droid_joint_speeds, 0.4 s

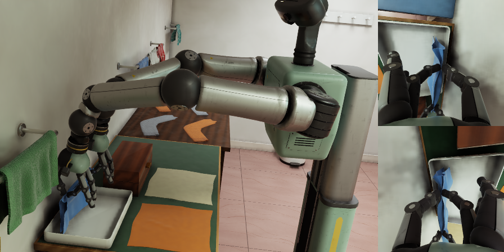R joints 99 -10 -127 42 -62 23 -26, 718 8 128, 22 0 -98, -97 8 -21, 0, tips 0 -9 146, 23 77 145, 0 7 148, -23 88 141. L joints 101 13 -124 56 -59 18 -46, 740 169 130, 22 -2 -98, 97 -7 22, 0, tips 0 10 144, 23 -87 141, 0 -7 145, -23 -78 145. Torso joints 739. Base. Camera 403 1212 733, -1 -94 -33, -100 -2 8

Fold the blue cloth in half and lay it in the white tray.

[-0.02, 0.04, 0.05, 0.12, -0.05, 0.00, 0.03, 1.00, 0.000, 0.000, 0.000, 0.000, 0.000, 0.000, 0.000, 0.000, 0.000, 0.000, 0.000, 0.000, -0.02, 0.05, 0.02, 0.13, -0.05, -0.01, 0.03, 1.00, 0.000, 0.000, 0.000, 0.000, 0.000, 0.000, 0.000, 0.000, 0.000, 0.000, 0.000, 0.000, 0.000, 0.000, 0.000, 0.000]
